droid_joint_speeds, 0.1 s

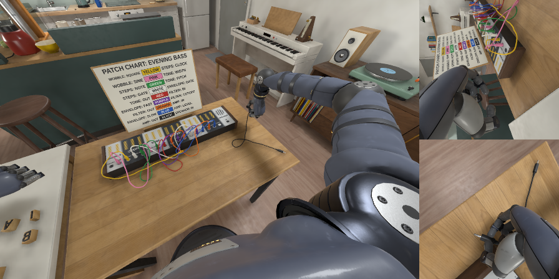R joints 87 59 -102 69 -86 75 -12, 597 -461 92, 57 23 -79, -73 -30 -61, 0, tips 18 35 106, 19 56 108, 7 45 62, -11 43 55, -22 42 51. L joints 2 102 -27 105 -18 24 42, 507 438 176, 70 12 -71, -18 98 -1, 11, tips 17 -28 106, 17 -65 108, 6 -44 74, -10 -40 66, -22 -40 60. Torso joints 660. Base. Camera 120 -29 605, 58 -24 -78, -38 -93 0

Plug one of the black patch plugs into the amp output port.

[-0.25, 0.25, 0.38, 0.06, 0.93, -0.20, 0.01, 1.00, 0.000, 0.000, 0.000, 0.000, 0.000, 0.000, 0.000, 0.000, 0.000, 0.000, 0.000, 0.000, 0.000, 0.000, 0.000, -0.01, 0.00, 0.01, 0.00, 0.00, 0.00, 0.00, 0.88, 0.000, 0.000, 0.000, 0.000, 0.000, 0.000, 0.000, 0.000, 0.000, 0.000, 0.000, 0.000, 0.000, 0.000, 0.000, 0.001, 0.000, 0.000, 0.00]
